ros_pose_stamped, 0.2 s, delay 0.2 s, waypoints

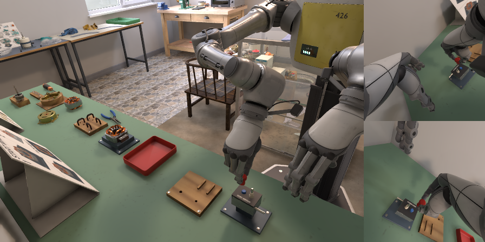R 662 162 147, 4 1 -100, 95 31 4, 7, tips 16 34 134, 17 66 135, 7 48 69, -11 46 60. L 608 292 227, 0 0 -100, -100 0 0, 104, tips 9 10 133, 25 -112 135, 6 -113 135, -11 -113 131. Camera 985 457 587, -41 -74 -53, -84 53 -8
right_pose: {position: {x: 0.6624, y: 0.1615, z: 0.1470}, orientation: {x: 0.587, y: 0.810, z: 0.017, w: 0.014}}
right_gripper: {position: 0.0070}
right_thumb: {thumb_x: 0.0159, thumb_y: 0.0340, thumb_z: 0.1337}
right_index: {index_x: 0.0173, index_y: 0.0661, index_z: 0.1350}
right_middle: {middle_x: 0.0068, middle_y: 0.0482, middle_z: 0.0686}
right_ring: {ring_x: -0.0108, ring_y: 0.0455, ring_z: 0.0605}
left_pose: {position: {x: 0.6082, y: 0.2918, z: 0.2269}, orientation: {x: 0.707, y: -0.707, z: -0.001, w: 0.001}}
left_gripper: {position: 0.1037}
left_thumb: {thumb_x: 0.0088, thumb_y: 0.0099, thumb_z: 0.1331}
left_index: {index_x: 0.0249, index_y: -0.1125, index_z: 0.1348}
left_middle: {middle_x: 0.0064, middle_y: -0.1125, middle_z: 0.1353}
left_ring: {ring_x: -0.0114, ring_y: -0.1132, ring_z: 0.1313}

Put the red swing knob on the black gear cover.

right_pose: {position: {x: 0.6483, y: 0.1836, z: 0.1407}, orientation: {x: 0.586, y: 0.810, z: 0.013, w: 0.014}}
right_gripper: {position: 0.0000}
right_thumb: {thumb_x: 0.0168, thumb_y: 0.0454, thumb_z: 0.1309}
right_index: {index_x: 0.0186, index_y: 0.0562, index_z: 0.1318}
right_middle: {middle_x: 0.0068, middle_y: 0.0482, middle_z: 0.0685}
right_ring: {ring_x: -0.0107, ring_y: 0.0448, ring_z: 0.0611}
left_pose: {position: {x: 0.6083, y: 0.2911, z: 0.2270}, orientation: {x: 0.707, y: -0.707, z: -0.001, w: 0.001}}
